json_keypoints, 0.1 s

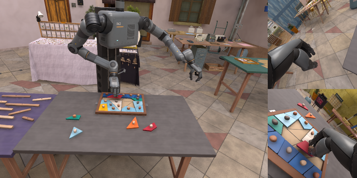R 230 -157 61, -1 -1 -100, 85 -52 0, 8, tips 16 33 124, 24 57 125, 6 57 124, -14 43 56. L 532 440 151, 1 0 -100, -96 -28 -1, 27, tips 17 -25 123, 25 -68 125, 6 -69 125, -13 -40 67. Base. Camera 1042 -734 674, -64 60 -49, 66 75 6
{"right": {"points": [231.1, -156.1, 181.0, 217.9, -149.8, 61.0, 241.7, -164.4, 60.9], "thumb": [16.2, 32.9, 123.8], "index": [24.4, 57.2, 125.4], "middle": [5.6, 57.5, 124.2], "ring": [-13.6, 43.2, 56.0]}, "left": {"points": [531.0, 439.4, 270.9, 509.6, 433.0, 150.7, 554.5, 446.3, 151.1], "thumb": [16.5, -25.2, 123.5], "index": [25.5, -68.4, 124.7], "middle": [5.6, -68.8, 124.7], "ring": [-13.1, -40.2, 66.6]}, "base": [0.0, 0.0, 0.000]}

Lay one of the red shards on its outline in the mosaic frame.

{"right": {"points": [230.9, -154.9, 178.5, 221.5, -150.3, 58.5, 238.5, -160.9, 58.4], "thumb": [19.7, 50.9, 117.8], "index": [23.6, 47.2, 122.0], "middle": [5.6, 50.6, 120.6], "ring": [-13.4, 43.2, 56.0]}, "left": {"thumb": [16.5, -24.9, 123.5], "index": [25.4, -69.2, 124.7], "middle": [5.6, -69.5, 124.7], "ring": [-13.2, -40.2, 66.1]}}
